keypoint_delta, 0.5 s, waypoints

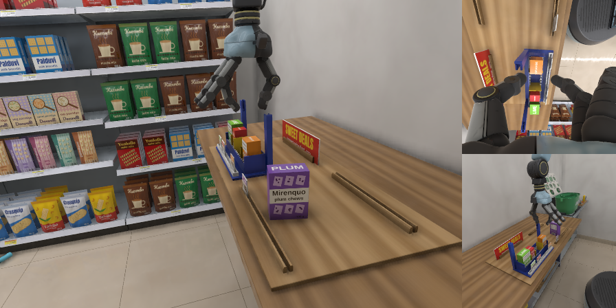R 38 116 671, -3 100 -2, -97 -3 -22, 48, tips 0 -37 176, 30 122 160, 0 34 178, -30 125 157. Camera 1126, -3 36 93, 100 7 0

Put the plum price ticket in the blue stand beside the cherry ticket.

R480560427502496439493487442t500500500i500504496m500500500r500500500
